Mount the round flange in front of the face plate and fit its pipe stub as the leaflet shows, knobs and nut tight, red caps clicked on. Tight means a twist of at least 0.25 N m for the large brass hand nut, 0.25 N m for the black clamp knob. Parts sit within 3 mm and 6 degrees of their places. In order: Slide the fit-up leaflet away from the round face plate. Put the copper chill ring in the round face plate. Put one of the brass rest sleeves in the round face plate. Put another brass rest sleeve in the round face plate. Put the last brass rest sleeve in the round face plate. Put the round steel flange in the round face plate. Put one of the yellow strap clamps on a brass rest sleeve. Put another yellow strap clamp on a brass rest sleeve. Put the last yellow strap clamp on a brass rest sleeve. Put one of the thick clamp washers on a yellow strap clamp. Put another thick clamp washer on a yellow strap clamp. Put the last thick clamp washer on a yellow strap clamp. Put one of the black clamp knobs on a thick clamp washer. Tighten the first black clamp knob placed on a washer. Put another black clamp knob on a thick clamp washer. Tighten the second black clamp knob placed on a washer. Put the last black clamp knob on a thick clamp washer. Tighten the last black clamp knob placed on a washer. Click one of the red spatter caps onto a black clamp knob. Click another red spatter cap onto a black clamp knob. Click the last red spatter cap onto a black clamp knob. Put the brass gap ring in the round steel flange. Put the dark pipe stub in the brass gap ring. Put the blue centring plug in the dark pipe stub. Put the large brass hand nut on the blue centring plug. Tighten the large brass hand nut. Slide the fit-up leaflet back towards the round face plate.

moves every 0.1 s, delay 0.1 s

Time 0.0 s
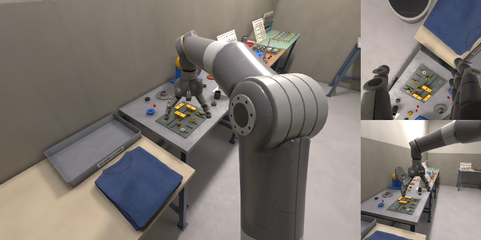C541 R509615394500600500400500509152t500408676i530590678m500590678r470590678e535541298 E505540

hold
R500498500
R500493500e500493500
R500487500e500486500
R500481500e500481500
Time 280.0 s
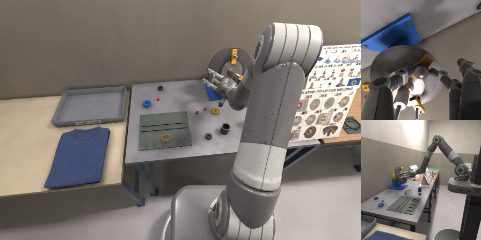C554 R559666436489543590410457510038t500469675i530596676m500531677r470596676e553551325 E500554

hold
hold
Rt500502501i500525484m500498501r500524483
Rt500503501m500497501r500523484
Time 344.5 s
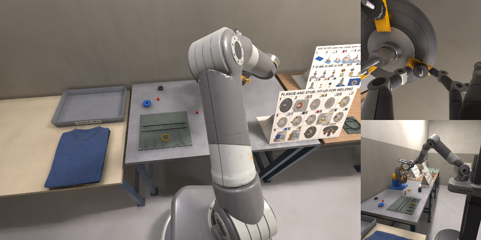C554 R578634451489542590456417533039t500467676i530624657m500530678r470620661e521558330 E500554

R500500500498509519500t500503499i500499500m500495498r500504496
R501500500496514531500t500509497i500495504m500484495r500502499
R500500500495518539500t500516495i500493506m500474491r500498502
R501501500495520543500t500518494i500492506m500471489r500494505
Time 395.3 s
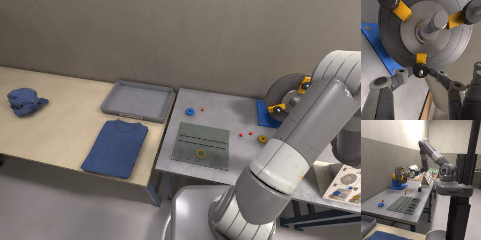C554 R665665373519542589554420527035t500469676i530623658m500527678r470624658e588560318 E500554

R500500500509520541500t500513496i500492506m500481494r500492506
R500500499509520542500t500514496i500492506m500481494r500492506
R501500499509520542500t500513496i500492506r500492506
R501500499509520541500i500492505m500482495r500492505
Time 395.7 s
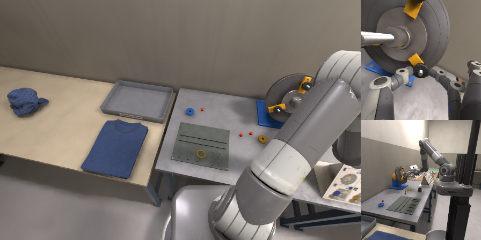C554 R665666373519543589597477491033t500470675i530612667m500526677r470612667e590560316 E500554

R501500499509520541500t500512497i500492505m500484495r500492505
R501500499509520542500i500492505r500492505
R501500499509520542500t500510497i500492505m500486496r500492505
R501500500509521542500i500493504m500487496r500494503
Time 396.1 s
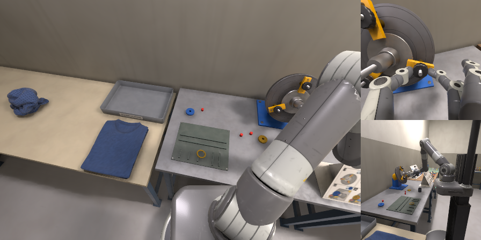C554 R665666373518543589583541463033t500469676i530602673m500526677r470603673e591559314 E500554

R501500500509521541500t500510498m500488497r500497501
R501500499509520541500t500510498m500489497r500498501
R501500499509520542500t500509498i500498500r500497501
R501500500509520542500m500490497
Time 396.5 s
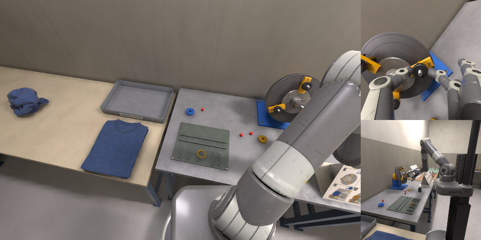C554 R665666373519542589536581454034t500469676i530598675m500526678r470599675e591559313 E500554

R501501499509520541500t500508498i500498501m500492498
R501501499509520541500t500507498i500498501r500498501
R501501499509520542500m500493498
R501501499509520542500
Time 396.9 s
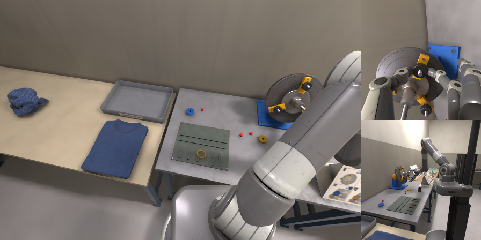C554 R664666373519542589466588466034t500469676i530595676m500526678r470595676e592558312 E500554

R501501499508520542500m500494498
R501501499508520541500m500493498
R501501499508519539500m500492498
R501501499507516533500t500508498m500491497
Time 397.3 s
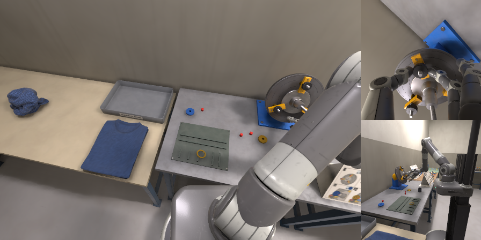C554 R664666373519542589410543499034t500469676i530595676m500527678r470595677e593557310 E500554

R501501499504509519500m500490497
hold
hold
Rm500490497
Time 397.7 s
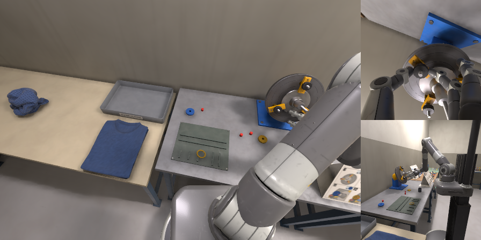C554 R664665373519542589404527507034t500470676i530595676m500527678r470595677e593557310 E500554

R500502499499499498500t500503499m500496499
R500502499497494488500t500499500m500501500
R500502499494489476500t500498500m500502500e497502505
R500501500492484466500t500497500m500503500
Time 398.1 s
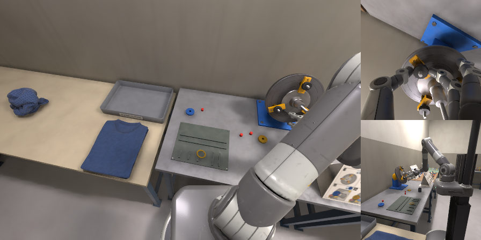C554 R664666373519543589411545498037t500468676i530595676m500529678r470595677e592557311 E500554

R500500501492481460500t500497500
R500500500491480458500m500502500
R500500500491480458500i500510495m500502500r500510495
R500500500491480459500i500517491r500517491
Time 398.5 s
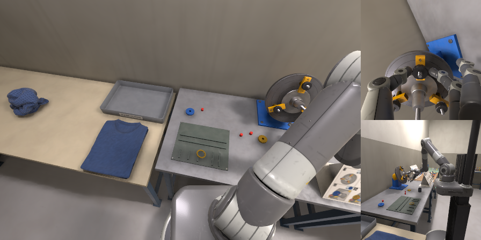C554 R665666373519542589459585468042t500466676i530597675m500531678r470597676e592558312 E500554

R500500500491480458500i500517490r500517490
R500500500491480458500i500516489r500515490
R500500500491480459500i500512491r500512491
R500500500491480459500
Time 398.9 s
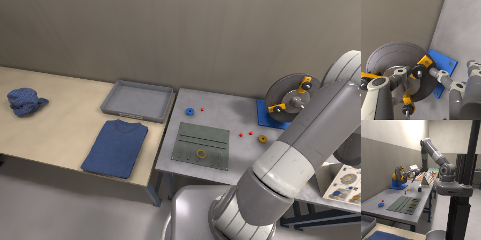C554 R665666373519543588529583453043t500465676i530618662m500532678r470617663e591559313 E500554

R500500500491480458500
R500500500491480458500r500501499
R500499500491480459500
R501499500491480459500r500501499
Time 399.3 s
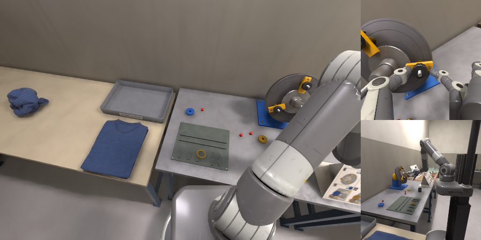C554 R665666373519543588584539463044t500465676i530621660m500532678r470621660e590559315 E500554

R500500500491480458500i500501499
R500500500491480458500i500502498r500502498
R500499500491480459500r500502498
R500499500491480459500i500502498r500502498
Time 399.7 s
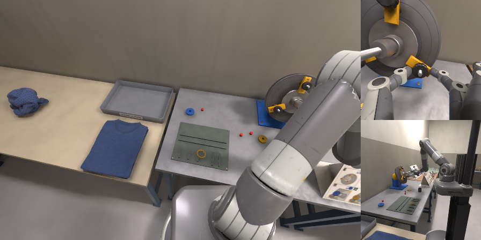C554 R665666373519543588596474492044t500465676i530623658m500532678r470622659e590560316 E500554

R499499500491480459500i500502499e497503506
R499499500491480459500r500501499
R500500500491480459500r500501499
R500500500492481461500
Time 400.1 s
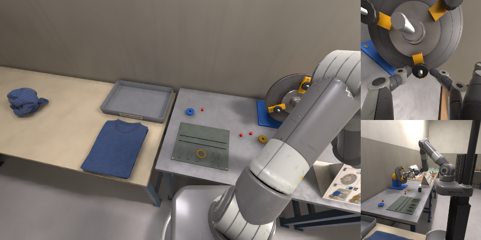C554 R665665373519543588559423525044t500465676i530625657m500532678r470624657e588560318 E500554

R500500500493485468500
R499500500496492482500
hold
hold
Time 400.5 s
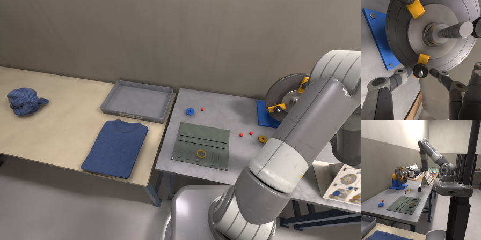C554 R665665373519542588528411536044t500465676i530624657m500532678r470624657e588561318 E500554

Rt500502500m500498500
R500500500501501503500t500505500m500495500
R500500500503506512500
R501500499505511523500t500507498i500499501m500489497r500498502
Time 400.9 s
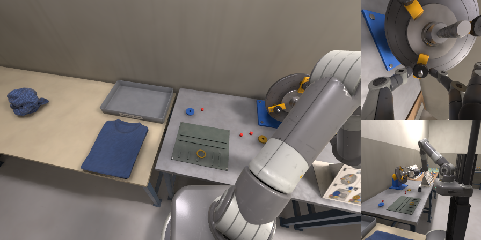C554 R665665373519542589537413533037t500468676i530624657m500529678r470624657e588561318 E500554

R500500500507515533500t500515495i500495504m500478492r500495504
R500500500509518539500t500517495i500492507m500476491r500493506
R500500499509520541500t500515495i500493506m500478492r500492506
R500500499509520542500i500492506m500478493r500492506
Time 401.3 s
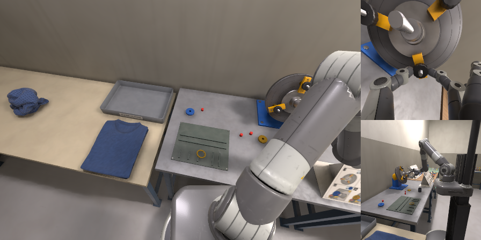C554 R665666373519542589584446508033t500470675i530618663m500527677r470618662e589560317 E500554

R500500499509520542500t500514496i500491506m500479493r500492506
R501500499509520542500i500493505m500480493r500492505
R501500499509520542500t500513496i500492505m500481494r500492505
R501500499509520541500i500492505m500482494r500492505
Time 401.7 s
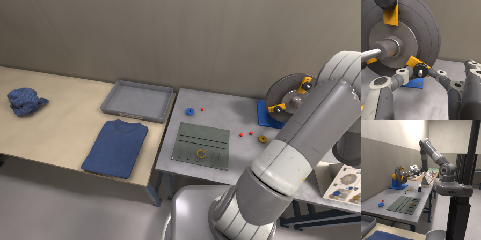C554 R665666373518542589596510475033t500470675i530608670m500526677r470608669e590560315 E500554

R501500499509520541500t500512497i500495503m500483495r500492504
R500502499509520542500i500496502r500492504
R500501499509520542500i500497502r500493504
R500501499509520542500i500497501m500486496r500495503
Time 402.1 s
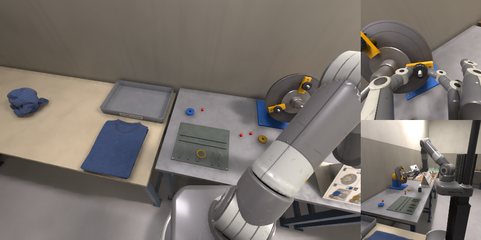C554 R665666373519542589559567456033t500469676i530602673m500525677r470598674e591559314 E500554

R500501499509520542500t500512496m500487496r500496502
R500501499509520542500t500511497m500488497
R500501499509520542500t500510497i500496502m500489497
R500501499509520542500i500495502
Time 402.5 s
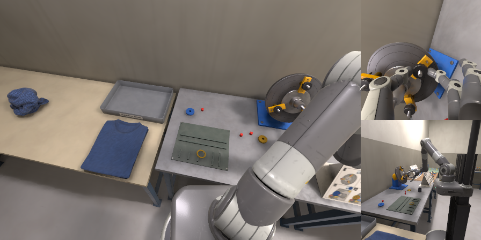C554 R665666373519542589491591459033t500469676i530599674m500526677r470595676e592558312 E500554

R500501500508520542500m500490497
R500500500508520542500t500509497e499499500
R500500499509520541500
R500501500509520541500t500510498
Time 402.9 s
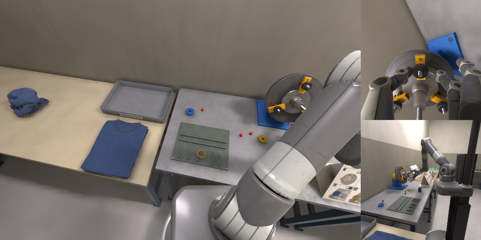C554 R665666373519542589428568483034t500469676i530595676m500526677r470595676e592558312 E500554

R500500499509519539500t500510497m500488496
R500500499507515533500t500511497m500487496
R500500499504508518500t500510497m500488496
R500500499
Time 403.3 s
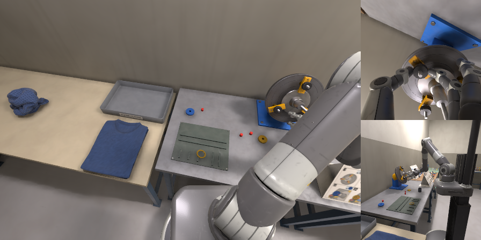C554 R664666373519542589404528507033t500470676i530595676m500527677r470595676e593557310 E500554

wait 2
R500501499500500500500t500506498m500492498
R500501499499500498500t500501500m500498500
R500501499497495488500t500499500m500501500
R500501500495489476500t500498500m500502500
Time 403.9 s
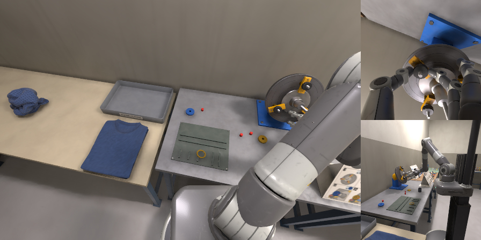C554 R664666373519542589405531506035t500469676i530595676m500528678r470595676e592557311 E500554

R500500500493484467500t500497500m500503500
R500499500491481461500
R500500500491480458500
R500500501491480458500i500509496m500501500r500509496
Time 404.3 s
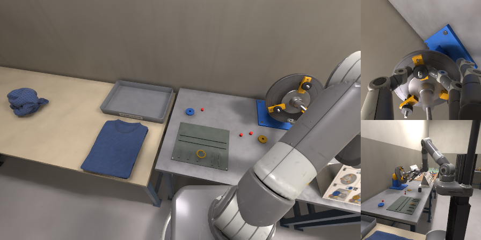C554 R665666373519543588436574478041t500466676i530595676m500530678r470595676e592558312 E500554

R500500501491480458500i500517491m500502500r500519490
R500500500491480458500i500516490r500518490
R500500500491480458500i500515490r500515490
R501500500491480459500i500512491r500510492
